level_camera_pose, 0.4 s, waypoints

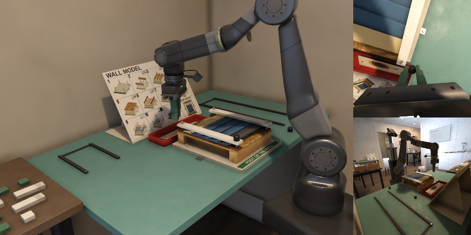R -23 410 1094, -1 100 0, -36 -1 -93, 18. Base. Camera 534, -2 36 93, 100 5 0
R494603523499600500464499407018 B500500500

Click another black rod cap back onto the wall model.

R500606530500600500463500407000
